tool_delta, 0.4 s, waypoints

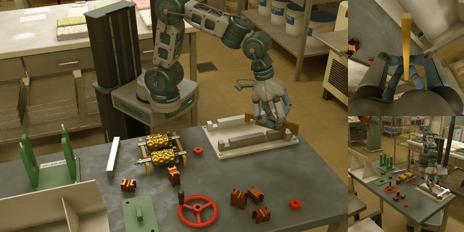R 296 684 953, 27 95 -18, 94 -21 27, 15, tips 0 -16 156, 18 0 156, 0 18 156, -16 0 156. Base. Camera 817, -3 56 83, 100 5 0

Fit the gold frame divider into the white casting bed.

R561501491510491552485t500523486i465500475m500466476r535500475 B500500500
